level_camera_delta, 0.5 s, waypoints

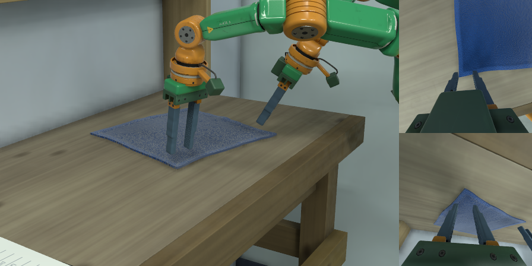R 143 391 1332, -47 87 16, -31 1 -95, 35. L -40 393 1145, -12 98 13, 73 0 68, 35. Camera 437, 0 31 95, 100 0 0

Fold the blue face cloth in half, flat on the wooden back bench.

R496526498 L499526505500501500500
